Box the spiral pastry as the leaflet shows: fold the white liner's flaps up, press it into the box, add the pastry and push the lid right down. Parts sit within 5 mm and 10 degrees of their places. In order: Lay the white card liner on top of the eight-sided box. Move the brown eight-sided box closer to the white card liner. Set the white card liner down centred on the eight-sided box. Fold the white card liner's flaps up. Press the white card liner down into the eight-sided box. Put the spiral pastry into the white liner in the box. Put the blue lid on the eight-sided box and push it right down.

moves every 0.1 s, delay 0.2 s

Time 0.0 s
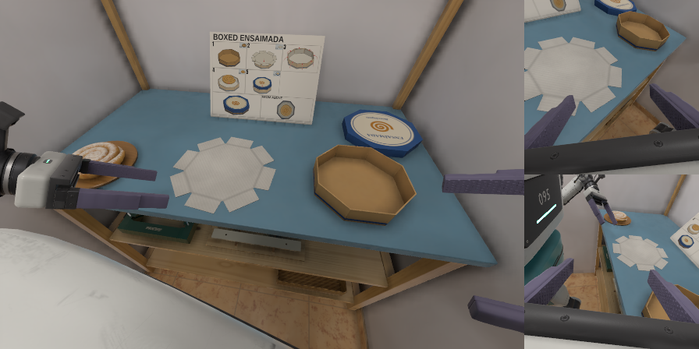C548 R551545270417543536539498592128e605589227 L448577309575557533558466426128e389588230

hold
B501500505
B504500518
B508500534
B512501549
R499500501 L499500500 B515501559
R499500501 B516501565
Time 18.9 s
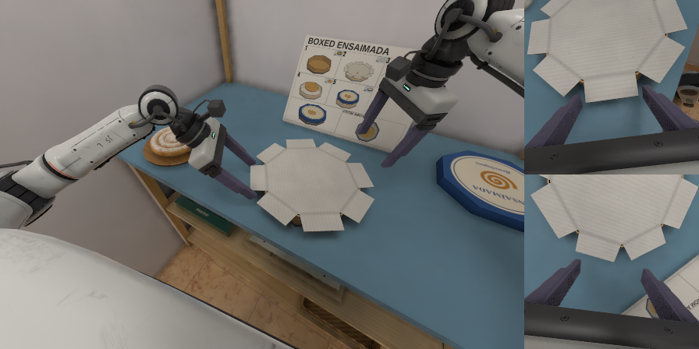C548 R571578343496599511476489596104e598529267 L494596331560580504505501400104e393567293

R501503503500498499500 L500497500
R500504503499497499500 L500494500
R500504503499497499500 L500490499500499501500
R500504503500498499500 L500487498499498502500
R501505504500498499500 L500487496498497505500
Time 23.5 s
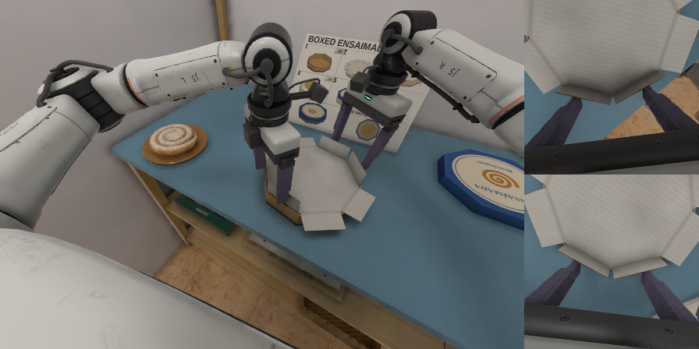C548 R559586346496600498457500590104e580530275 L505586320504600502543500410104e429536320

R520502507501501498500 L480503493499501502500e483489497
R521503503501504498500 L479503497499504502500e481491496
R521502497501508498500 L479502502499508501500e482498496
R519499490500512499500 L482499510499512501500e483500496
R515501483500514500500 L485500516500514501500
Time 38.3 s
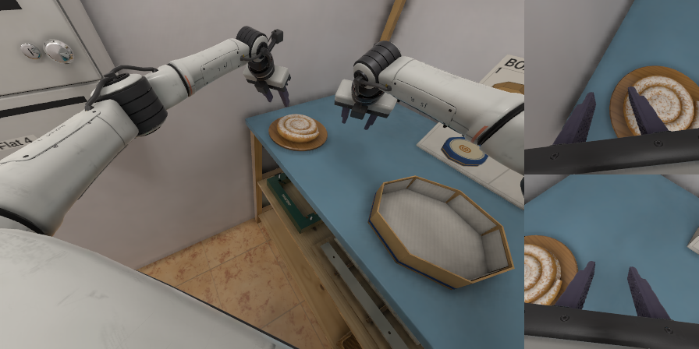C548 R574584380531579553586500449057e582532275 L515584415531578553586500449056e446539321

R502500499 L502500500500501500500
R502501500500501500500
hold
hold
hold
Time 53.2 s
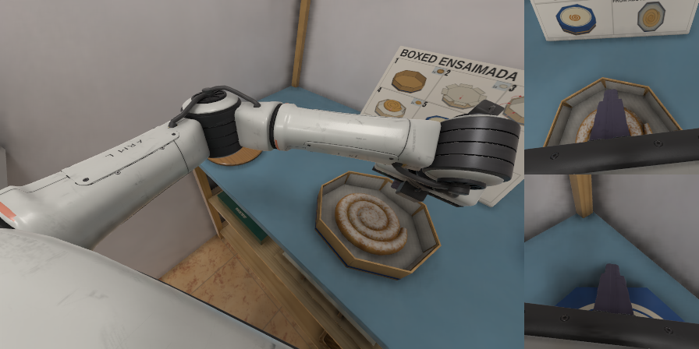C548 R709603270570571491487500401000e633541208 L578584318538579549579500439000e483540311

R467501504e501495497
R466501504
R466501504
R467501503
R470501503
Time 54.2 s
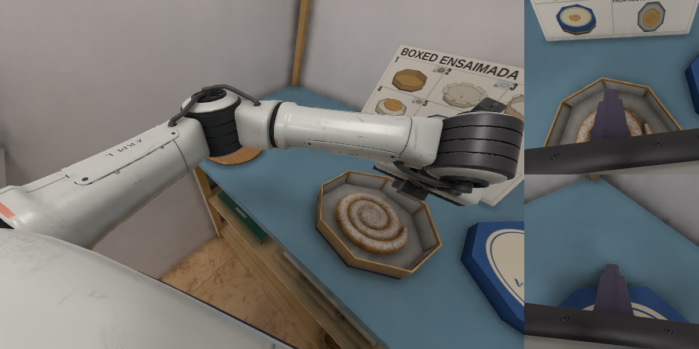C548 R676603273570571491487500401000e634539206 L578583318538579549579500439000e483540311

R495496500
R503489500
R506481499
R506475499
R504471500
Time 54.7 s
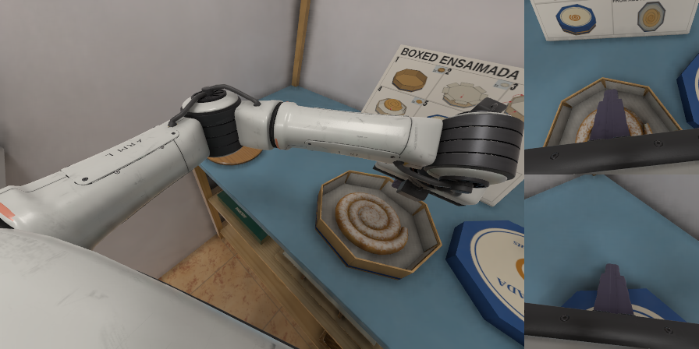C548 R672600273569572491487500401000e634538206 L578583318538579549579500439000e483540311

R503470500
R501473500
R500478500
R500487500
hold
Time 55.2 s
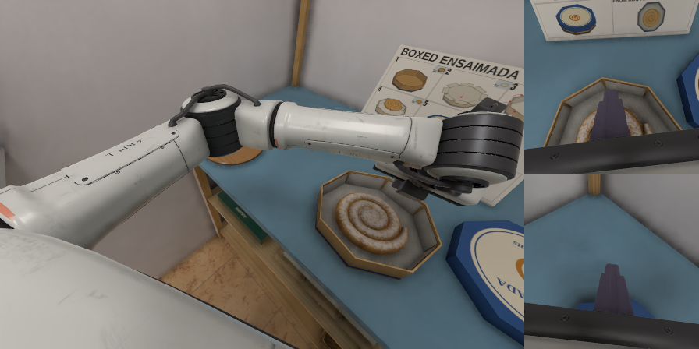C548 R674584273569572491487500401000e634535205 L578583318538579549579500439000e483540311

hold
hold
R489500507500498500500 L493501507
R478499515501496500500 L486503515500500499500
R468499521501495500500e499497517 L480504522
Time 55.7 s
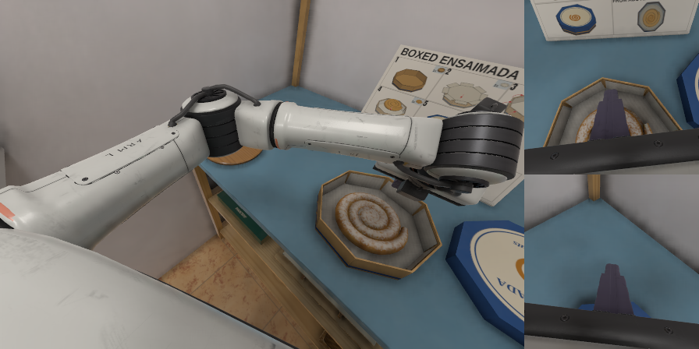C548 R670583275569572493489500401000e634535205 L576583320538578549579500439000e481540312

R462499524501495500500e498497522 L477504525500501499500
R459499527501494500500e497499526 L475504527500501499500
R457500528500493500500e496500528 L474505529500501499500
R457500529500492500500 L473504530500501499500
R457500530501491500500 L473503530500501499500
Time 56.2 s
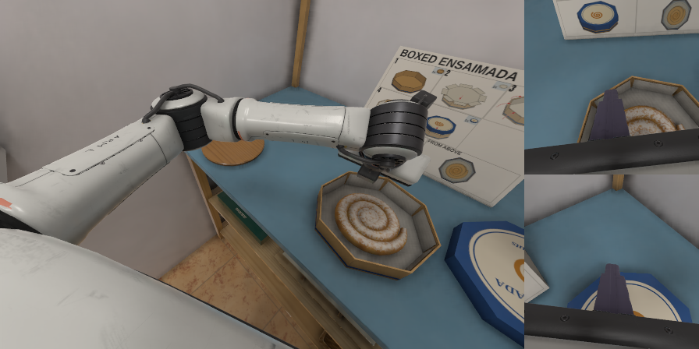C548 R649583289570571502501502400000e632535217 L563586335540577549578498438000e465543318

R456500531501491500500e490492532 L473503530500501498500e480502504
R457500530500491500500e488482533 L472503531e465504504
R458499531500490500500e486480532 L471502531500501498500e462501503
R457501532500489501500e484484531 L471502531500501498500e465500501
R457502532500488501500e484492529 L472502531500501499500
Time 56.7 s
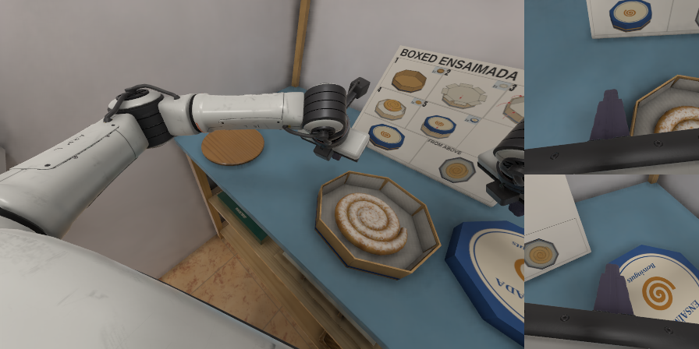C548 R625583306569571515519502402000e626529235 L547587351544576548577496436000e445544321

R458501532501488501500e483498528 L472502532500501499500
R458502532501488501500e482500527 L472501532500501499500
R458502533500487501500e480498526 L471500532
R458502534500486501500 L471500532500500499500
R458502534500485501500 L471500532499501498500
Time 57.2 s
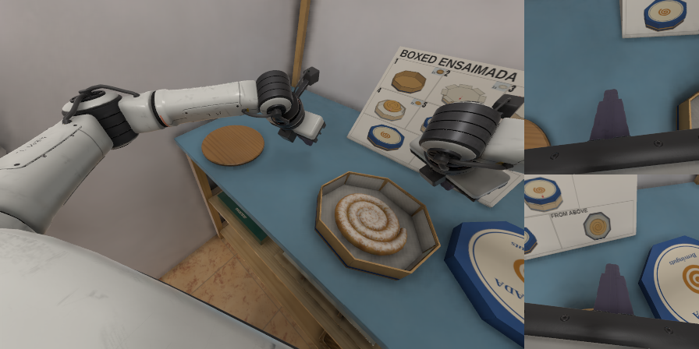C548 R603584322563572529539503408000e615527252 L533588367546575547576495435000e429545320

R458503534500484501500 L470499533
R458503535500484501500 L470499533
R458503536500484502500 L470499533500500499500
R458503535500483502500 L470499533500501498500
R460503534501483502500 L471498532
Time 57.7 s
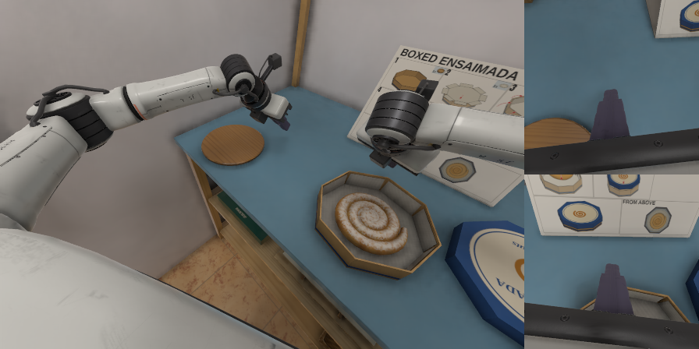C548 R580585341551573545564503423000e603528263 L516588385548575546575492434000e419544317

R463504532501484502500 L473498530499500499500
R469503527500486501500e484499510 L477498526
R475502521500489501500 L482499520500500499500
R486501512501494501500 L490498511
hold
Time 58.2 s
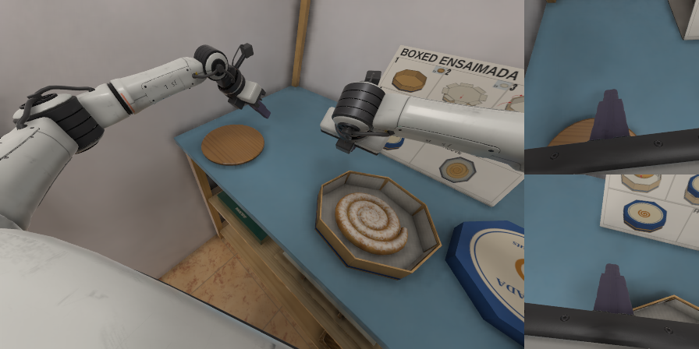C548 R561586356536574557582504443000e593528270 L502587400550574544574489434000e416544316

R501500500500499500500
hold
hold
hold
B499500495
B497500486
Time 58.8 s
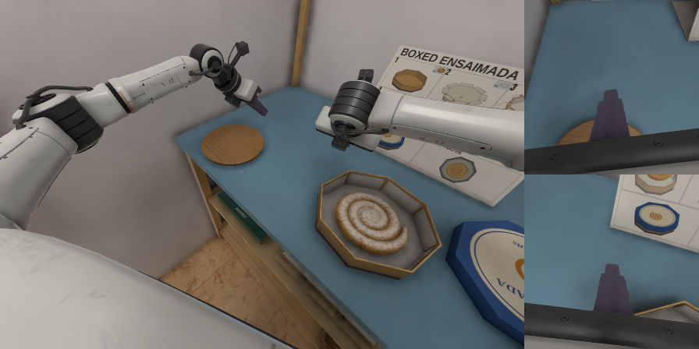C548 R559587357534574558583505445000e593529270 L502586401550574545574490434000e416544316

B495500475
L502500500 B493500464
R501500500 B491500455
B490501447
R501499499 B489501440
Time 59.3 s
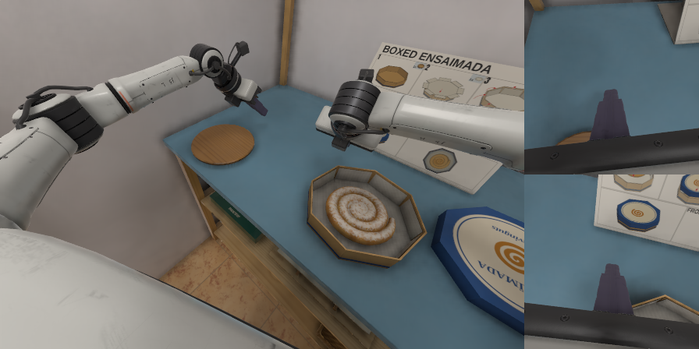C548 R560587357534574558583505445000e594529267 L502586401550574545574489434000e418544317

L501499500 B488501433
R501500499 B487501428
B486501425
B485501423
L500500499500501500500 B485501422
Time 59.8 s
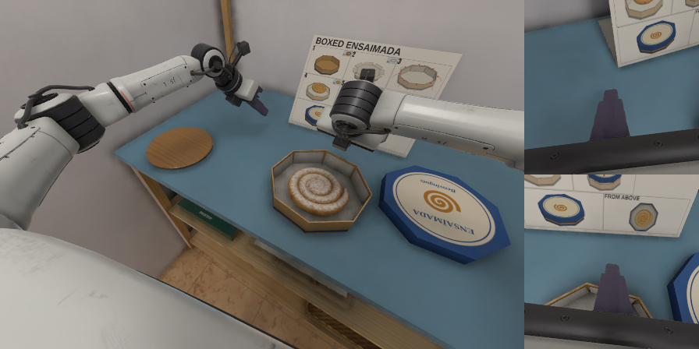C548 R560586357534574558583505445000e595529266 L502586401550574545574490434000e420544318

B485501422
B486501424
B487501427
B487501432
B488500438
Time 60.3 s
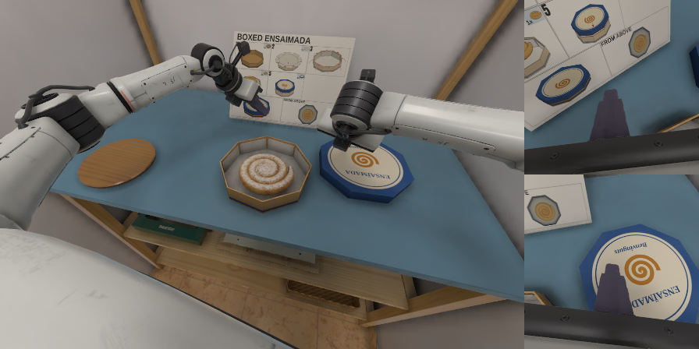C548 R560586357534574558583505445000e595529266 L502586401550574544574490433000e420544318

L499500500 B490500445
B492500453
R499500501 B493501463
L498500500 B495501472
L498499500500499500500 B497500482
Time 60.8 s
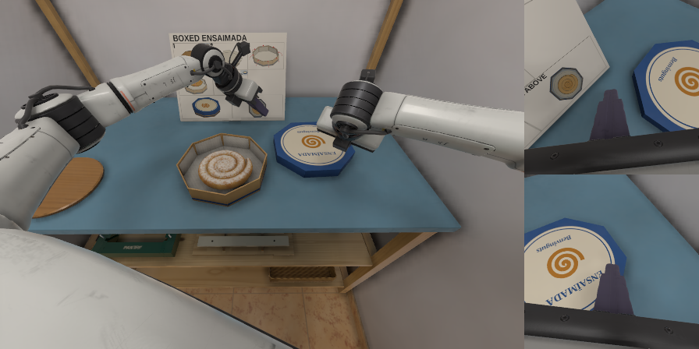C548 R560587357534574558583505445000e594529268 L502586401550574544574490433000e418544317

R499500501 L498500501
hold
hold
hold
hold
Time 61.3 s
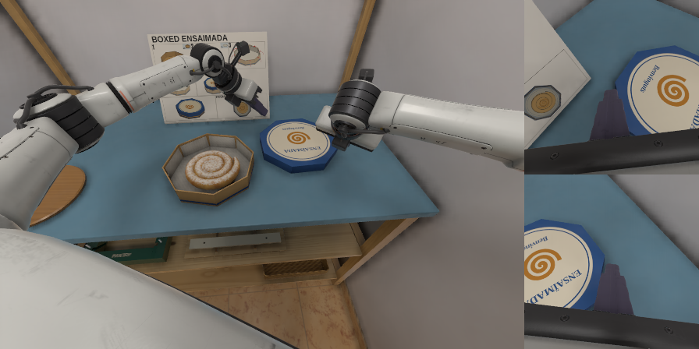C548 R559586357534574558583505445000e593529270 L501586401550574545574490434000e417544316

R500509500 L500509500
R499518501 L500518500
R499523501 L501524500
R499524501 L502524499
R497523502 L503522497
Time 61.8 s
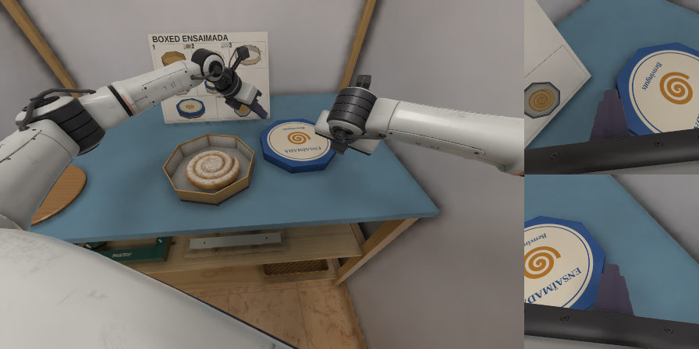C548 R559592357534574557583505445000e593532270 L501591401550574545574490434000e417547316

R496520502 L503519497
R495514503 L504515497
R495509504 L506509496
R495505504 L506505495
R494503504 L506503495
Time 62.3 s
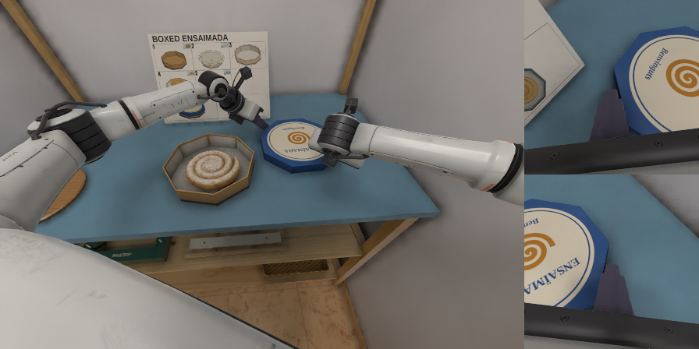C548 R558602359534574557583505445000e590537272 L503602399550574545574490434000e417551315

L506503495
R494503503
hold
hold
R495494502 L506494496
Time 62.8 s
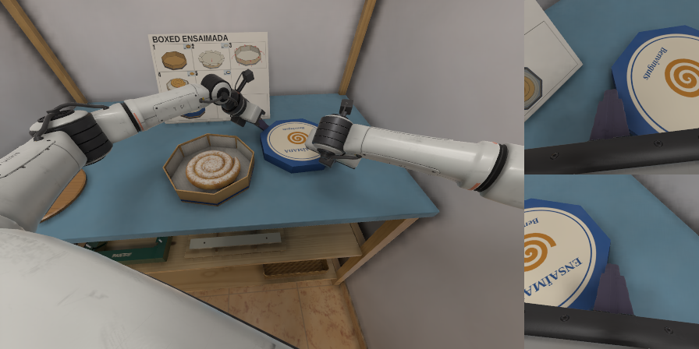C548 R557602360536574557582504443000e588538273 L504602399549574546575491435000e417551316

R495485502 L506485496
R494474503 L505474496
R493469502 L504469495
R490470500501497501500 L500470492499501499500
R485472498501496501500 L494473489499500499500
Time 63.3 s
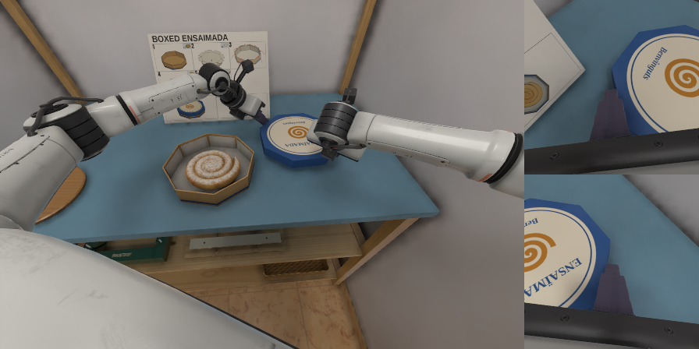C548 R557593359536574557582503443000e589533272 L503593399548574546575491435000e417547316

R478477496501495501500 L486478484499498499500
R473483494501494501500 L479484480499497498500
R467490492500493501500e493490502 L472490477499497498500
R463493490500492501500 L468494474499496499500
R462495490501492501500 L466496473499495499500
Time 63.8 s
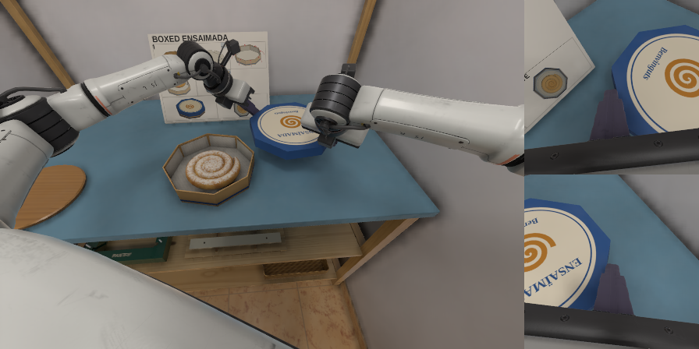C548 R546583355531574559587503450000e587527273 L489583391545574550580491441000e404543310

R462496490501492502500 L466496473499495499500
R461496491501491502500 L466497473499495499500
R461497491500491501500 L466498472499495499500
R461497491500491501500 L466498472498495499500
R460498491501490502500 L465499473498494499500
